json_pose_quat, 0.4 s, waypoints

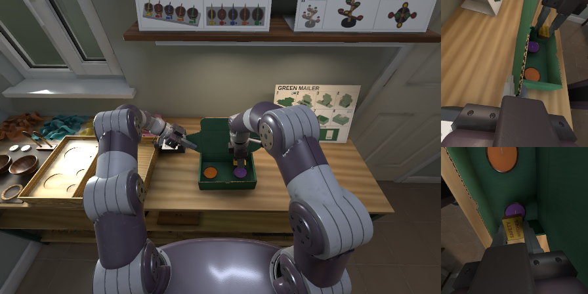R 471 -86 116, 1 -10 -100, 100 1 1, 36. L 548 124 131, -1 -76 -65, -100 0 2, 7. Base. Head 0 50. Camera 21 1 751, 64 0 -77, 0 -100 0
{"right": {"position": [0.471, -0.086, 0.116], "rotation": [0.038, 0.705, 0.708, -0.032], "gripper": 0.036}, "left": {"position": [0.548, 0.124, 0.131], "rotation": [0.302, 0.645, -0.639, 0.291], "gripper": 0.007}, "base": [0.000, 0.000, 0.000], "head": [0.001, 0.871]}

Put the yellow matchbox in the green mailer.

{"right": {"position": [0.474, -0.025, 0.071], "rotation": [0.035, 0.722, 0.691, -0.029], "gripper": 0.030}, "left": {"position": [0.548, 0.123, 0.132], "rotation": [0.302, 0.648, -0.636, 0.290], "gripper": 0.000}, "base": [0.000, 0.000, -0.001]}
